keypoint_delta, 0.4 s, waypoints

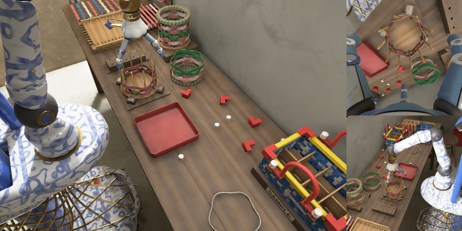R -146 567 774, 0 100 0, 61 0 80, 142, tips 0 -96 137, 83 48 138, -83 48 138. Base. Camera 757, -1 77 63, 100 1 0

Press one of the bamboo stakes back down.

R511500503t500512508i488494508m512493508 B500500500
